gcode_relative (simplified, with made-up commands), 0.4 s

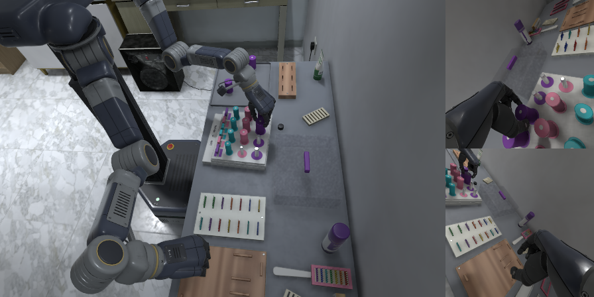R 372 -632 247, 0 0 -100, 92 40 0, 17, tips 15 24 124, 15 69 126, 6 44 74, -10 40 66, -21 39 60. L 511 -117 103, 0 0 -100, -77 64 0, 19, tips 15 -22 125, 15 -68 126, 6 -45 63, -10 -42 56, -22 -42 51. Base. Camera 529 -756 881, -15 55 -82, 99 9 -12

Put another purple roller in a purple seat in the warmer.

T1 G91 G1 X0.0 Y0.0 Z0.0 A0.0 B0.0 C0.0 S17.3
T2 G91 G1 X-0.2 Y0.4 Z6.6 A0.0 B0.0 C0.0 S26.9
T2 M100 (thumb) 0.0 4.7 0.2
T2 M100 (index) -0.2 -8.0 0.2
T2 M100 (middle) 0.0 0.0 3.8
T2 M100 (ring) 0.5 1.5 1.8
T2 M100 (little) 0.0 1.1 2.8
